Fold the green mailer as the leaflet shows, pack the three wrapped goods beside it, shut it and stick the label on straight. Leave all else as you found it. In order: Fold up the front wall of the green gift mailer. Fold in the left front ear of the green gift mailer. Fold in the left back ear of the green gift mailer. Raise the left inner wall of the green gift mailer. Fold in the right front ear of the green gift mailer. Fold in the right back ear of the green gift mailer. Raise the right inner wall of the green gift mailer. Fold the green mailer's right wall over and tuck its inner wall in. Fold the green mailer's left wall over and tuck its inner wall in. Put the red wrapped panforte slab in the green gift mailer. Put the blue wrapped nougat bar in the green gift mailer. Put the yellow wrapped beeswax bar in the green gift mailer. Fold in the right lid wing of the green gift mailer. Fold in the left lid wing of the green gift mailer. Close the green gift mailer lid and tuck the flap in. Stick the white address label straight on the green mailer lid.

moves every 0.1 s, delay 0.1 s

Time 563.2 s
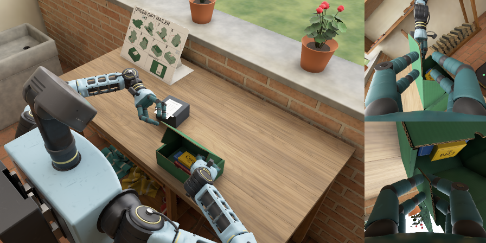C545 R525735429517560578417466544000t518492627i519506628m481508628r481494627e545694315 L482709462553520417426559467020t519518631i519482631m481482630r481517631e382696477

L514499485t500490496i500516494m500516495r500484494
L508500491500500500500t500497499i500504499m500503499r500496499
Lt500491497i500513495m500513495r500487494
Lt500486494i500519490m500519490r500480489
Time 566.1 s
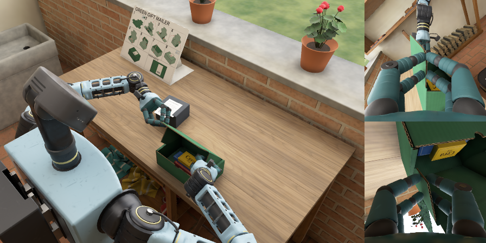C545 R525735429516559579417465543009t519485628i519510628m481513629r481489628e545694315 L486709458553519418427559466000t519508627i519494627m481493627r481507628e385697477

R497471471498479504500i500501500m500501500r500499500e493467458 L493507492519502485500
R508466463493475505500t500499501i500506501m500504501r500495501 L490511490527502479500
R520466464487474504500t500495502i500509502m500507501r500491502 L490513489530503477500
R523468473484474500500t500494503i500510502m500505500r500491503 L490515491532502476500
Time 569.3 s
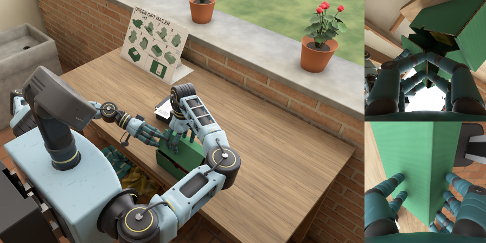C545 R502727449495600494432492427069t519457631i519542631m481542631r481458631e530677381 L482730455587533464509562578000t519508627i519494627m481494627r481508628e359695468

hold
hold
hold
L500499498
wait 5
Lt499490496i501515492m501515492r501476484
Lt499492497i501512494m501512494r501479487
Lt500496498i500506497m500506497r500490494
Lt500500499i500501500m500501500r500499500
Lt500502500i500498500m500498500r500502500
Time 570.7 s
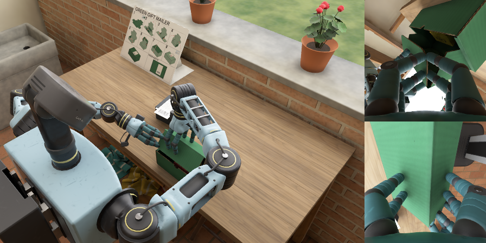C545 R502727449495600494432492427069t519457631i519542631m481542631r481458631e530677380 L482730454587533464509562578000t519508628i519493627m481494627r481509629e359695468

Lt500502500m500498500
hold
hold
L491500508r500501500
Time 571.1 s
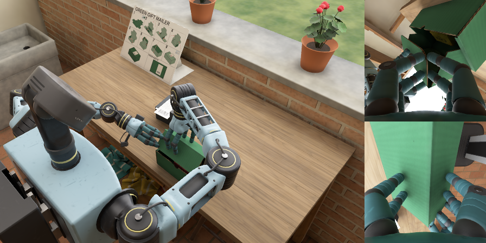C545 R502727449495600494432492427069t519457631i519543631m481542631r481458631e530678381 L482730454588533465509561579004t519511628i519491627m481492627r481510629e359695468

L476498523t500498500i500501500m500501500r500500499
L468498538498499503500i500502500
L471497548495499508500t500501501i500498502m500497502r500503502
L490498550491498516500t500505502i500496503m500495503r500502502
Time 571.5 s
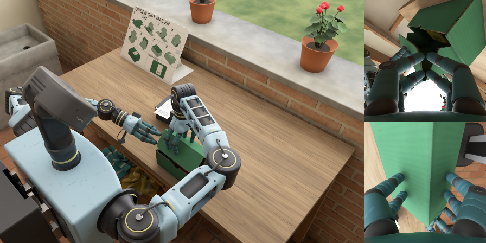C545 R502727449494600494432492427070t519457631i519544631m481543631r481458631e530677381 L475729462587534465507562578002t519509628i519492627m481492627r481510628e355690466

L512501550487497524500t500500501i500503500m500503500r500494499
L530504549484496531500t500503502i500498502m500497502r500501501
L540506549482495535500t500494498i500509497m500509497r500490496
L545507549482494537500t500498501i500500502m500500502r500500502
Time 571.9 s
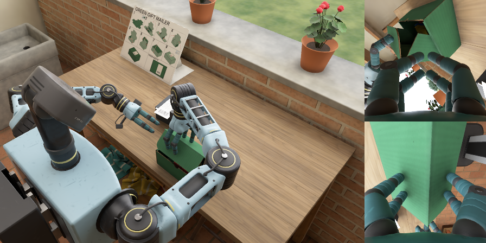C545 R502727449494600494433492427071t519457631i519544631m481544631r481458631e530677381 L479731479576551460486574566005t519512630i519491629m481491629r481509629e367696472

Ri500498500 L546507548482494538500i500501502
Rm500498500 L548507540485495533500t500499502i500499503m500500503r500500503
Ri500497500 L549507528489496526500t500497501i500502501m500502501r500498501
L548511511494497517500t500496500i500504500m500504500r500496500
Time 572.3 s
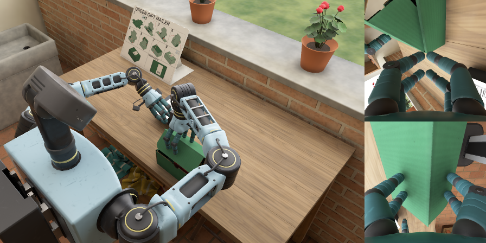C545 R502727449494600494433492427071t519457631i519544631m481544631r481458631e530677381 L492734492559565452459575552001t519509631i519492631m481492631r481508631e398697478

L545515497t500498500i500504499m500503499r500497499
Rm500497500 L541523484t500492496i500513494m500513494r500487494
Ri500496500 L537529475501499502500t500491496i500514494m500514494r500486494
L533533470t500497499i500505498m500505498r500495498
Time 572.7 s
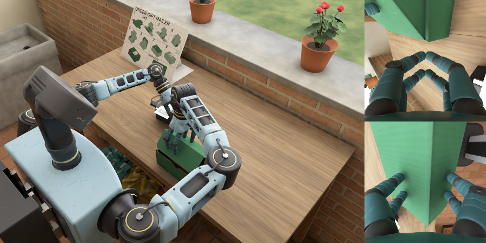C545 R502727449494600494432492427070t519457631i519544631m481544631r481458631e530677381 L505739492552569450450572548000t519506631i519495631m481494631r481506631e415696475

L529534468
R500500499 L522532470t500498499i500504498m500504498r500496498
Rm500497500 L514529473
L507521480
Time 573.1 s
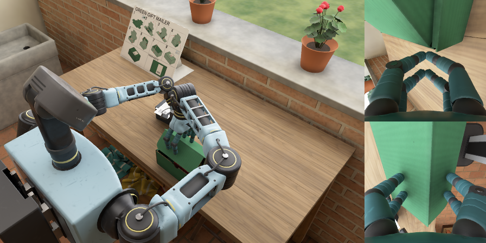C545 R502727449494600494432492427070t519457631i519543631m481543631r481458631e530677381 L515750483552570450449572548000t519507631i519494631m481494631r481506631e421700471

hold
Ri500496501
Lt500498499i500504498
Rm500497501 Lm500504498r500496498
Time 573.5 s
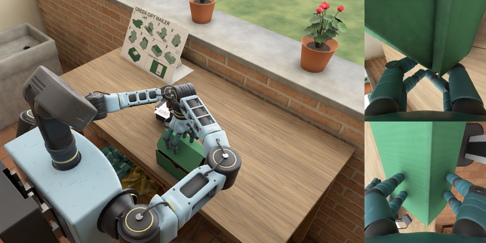C545 R502727449494600494432492427070t519457631i519543631m481543631r481458631e530677381 L515753480552570451449572548000t519507631i519494631m481494631r481506631e420702470

hold
hold
R502503500
R504506502502501499500
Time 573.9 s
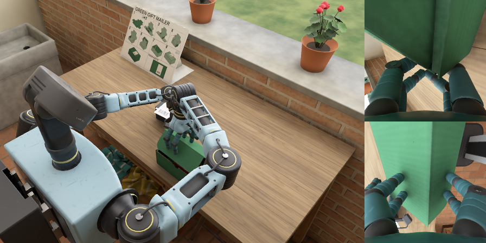C545 R502727449494600494432492427070t519457631i519543631m481543632r481458631e530677381 L515753480552570451449572548000t519507631i519494631m481493631r481506631e420702470

R507509504501501499500
R509511506500501500500
R509511507499500501500m500498500
R508511506499500501500
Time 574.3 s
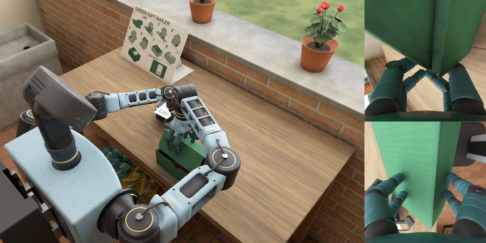C545 R503729451494600494432492427069t519457631i519543631m481543632r481458631e529678381 L515753480552570451449572548000t519507631i519494631m481493631r481506631e420702470

R505512503502500499500i500497499 Lt500498499i500503498
R501512500505500495500 Lm500503498r500497498
R498513496508500492500m500497499
R495513494510500491500i500496500
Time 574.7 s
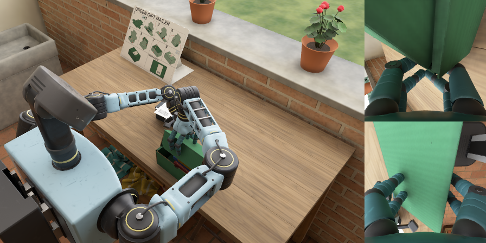C545 R505733452496600495432494427070t519457631i519543631m481543631r481457631e530680381 L515753480552570451449572548000t519507631i519494631m481493631r481506631e420702470

R495512493508500492500
R494510492
R493508492502500498500
R492508490i500496501
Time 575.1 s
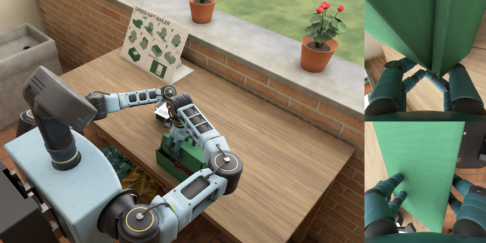C545 R503736451504600504432505427071t519456631i519543631m481543631r481456631e532680378 L515753480552570451449572548000t519507631i519494630m481493630r481506630e421702470

R492507491497500504500m500497501
R494505492492500508500t500505501r500505501
R496503495488500512500i500493500m500493501r500509501
R498501497485500514500t500510501i500488500m500488500r500514501
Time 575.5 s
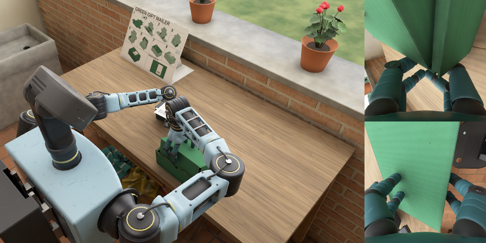C545 R502737449501600501431501427075t519452631i519543631m481543631r481452630e532681378 L515754480552570451449572548000t519507631i519494630m481493630r481506630e420702470

R497504497t500510500i500488499m500487499r500515500
R496510495495500504500t500512500i500487499m500487499r500516500
R495516493500499500500t500513500i500486498m500486498r500518500
R495517493502499498500t500514500i500485498m500484498r500520500
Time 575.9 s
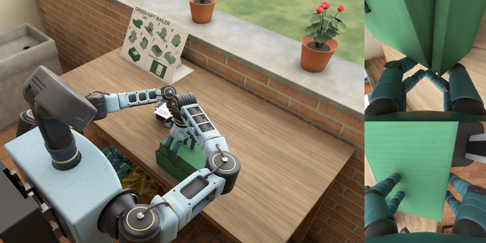C545 R501737448494600493432491428073t519451630i519541631m481541631r481452630e531682380 L515754480552570451449572548000t519507631i519494630m481493630r481506630e420702470

R496516494501500499500t500516500i500484498m500483498r500522500
R496515495i500483498m500482498r500524500
R497513496t500518500i500482497m500481497r500525499
Rt500517501i500483498m500483498r500524500
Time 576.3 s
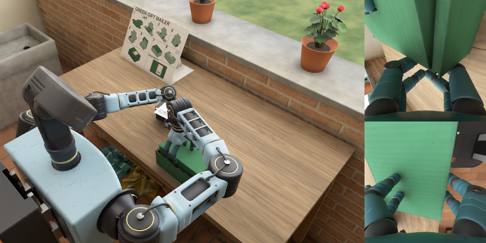C545 R501739448499600500431499427071t519451630i519538631m481538631r481451630e532683378 L515753480552570451449572548000t519507631i519494630m481493630r481506630e421702470

Rt500515501i500487498m500487498r500521500
Rt500512501i500491499m500491499r500517501
Rt500511501i500494499m500494499r500514501
Rt500510501i500496499m500495499r500513501
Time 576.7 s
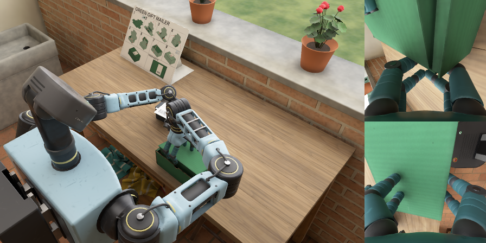C545 R501740448500600500431500427071t519451630i519538631m481538631r481451630e532683378 L515753480552570451449572548000t519507631i519494630m481493630r481506630e421702470

Rt500509501m500496499r500512501
Rt500510501m500493499r500513501
Rt500513501i500488499m500487499r500517501
Rt500516501i500482499m500482499r500522501 Lt500499499
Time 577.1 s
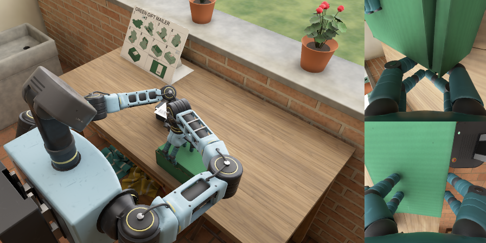C545 R500740448499600499431498427075t519451630i519542631m481542631r481451630e532683378 L515753480552570451449572548000t519507631i519494630m481493630r481506630e421702470

Rt500515501i500484499m500483499r500521501
R499504497t500511501i500491500m500491500r500515501
R499502498495500505500t500503501i500503500m500503500r500504501
R499501498t500500501i500507500m500507500r500500501
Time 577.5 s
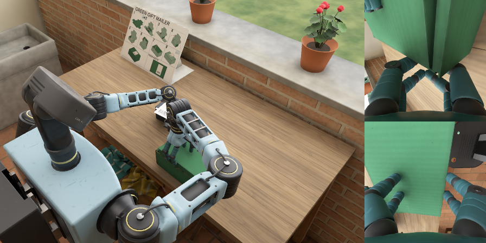C545 R500740447499600499431498427074t519452630i519541631m481541631r481452630e532683378 L515753480552570451449572548000t519508630i519494630m481493630r481506630e421702470

R499499498t500497501i500511499m500511499r500497501
R499496498496501503500i500509500
R499496498497501503500t500496501i500505500m500505500r500496501
R499498499t500498500i500501500m500501500r500499500
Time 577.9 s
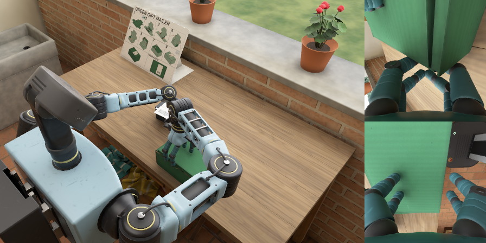C545 R500740447495600494431492428087t519448631i519551631m481551631r481449631e531683379 L515754480552570451449572548000t519508630i519494630m481493630r481506630e420702470

R500501498498500502500t500501500
R499503498t500501500
R499504498t500501500
R499506498 Lt500498500i500504499
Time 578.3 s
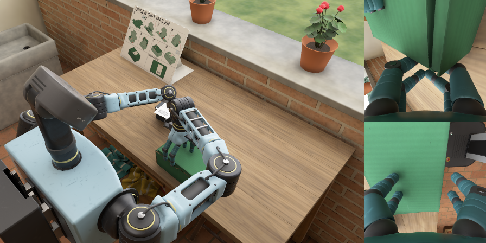C545 R500740447493600493431490428087t519448631i519551631m481551631r481448631e531683379 L515753480552570451449572548000t519508630i519494630m481493630r481506630e420702470

R499507498r500501500
R499506498
Rt500502500
Lt500498499
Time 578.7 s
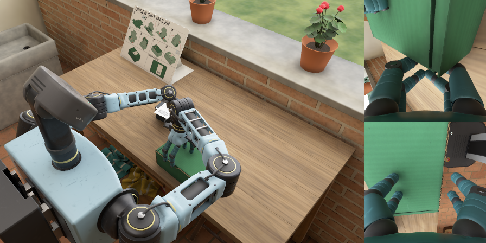C545 R500741447494600493431491428087t519448631i519551631m481551631r481448631e531684379 L515754480552570451449572548000t519508631i519494631m481493630r481506630e420702470

hold
Rr500501500
hold
R499500498t500502500r500502500 L499498499
R499495498e499494501 L499493499e503493499
R499486498r500502501e499485501 L500484499e503484499
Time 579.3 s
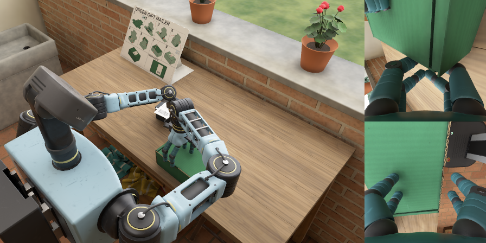C545 R500741447493600493431490428085t519450631i519551631m481551631r481449631e531684379 L515753480552570451449572548000t519507631i519494631m481493630r481506630e420702470

R500476498e499476501 L500474498e503475500
R500467498t500499500r500499500e499470501 L499467498e502470501
R500466498e499469501 L499465498e502469500
R500465499e499468501 L499465498e502468500
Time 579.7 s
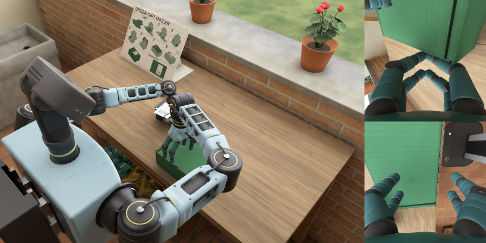C545 R500733447493599493431490428085t519449631i519551631m481551631r481449631e531675379 L515744480552570451449572548000t519507631i519494631m481493630r481506630e420694471

R500467499e499469501 L500467498e503469499
R500469499e499470501 L500469498e503470499
R499471499e499472501 L499471499e504471499
R499473499e499473501 L499472499e504472498
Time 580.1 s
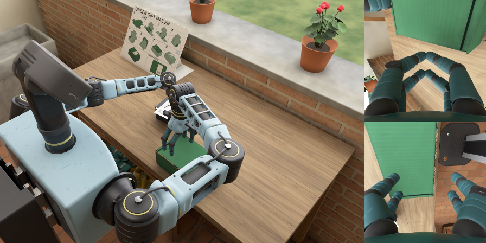C545 R500723447493599493431490428086t519449631i519551631m481551631r481449631e531666379 L516735480552570451449572548000t519507631i519494631m481493630r481506630e420684471

R499477499e498475501 L499477499e505473497
R500485498e499482501 L499484498e505480497
hold
hold
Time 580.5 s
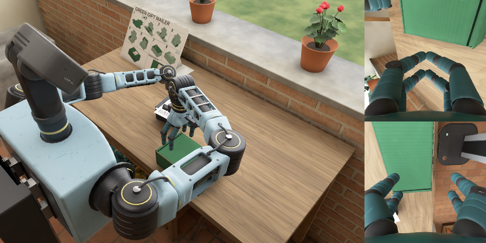C545 R500717447493599492431490428086t519449631i519551631m481551631r481449631e531659379 L515729480552570451449572548000t519507631i519494631m481493630r481506630e420677470

R500499499
hold
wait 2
L501498499500500499500
L504496499502502495500
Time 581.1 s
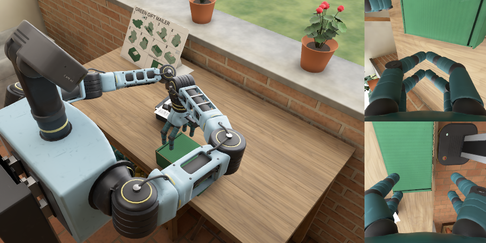C545 R500717447493599493431490428086t519449631i519551631m481551631r481449631e531659379 L515729480552570451450572548000t519507631i519494631m481493630r481506630e420677470

L509491500506504489500e500499501
L514485501510506482500e495497503
L519478502516508474500e491496506
L523472504521509467500e489495507
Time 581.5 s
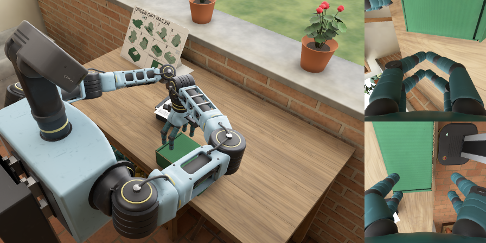C545 R500717447493599493431490428086t519449631i519551631m481551631r481449631e531659379 L519726480558566453461574555000t519507631i519494631m481493630r481506630e419677471

L525466505526509462500e484495507
L524462506532508459500e482494509
L522459508537506458500e479495508
L517458512542502458500e477493509
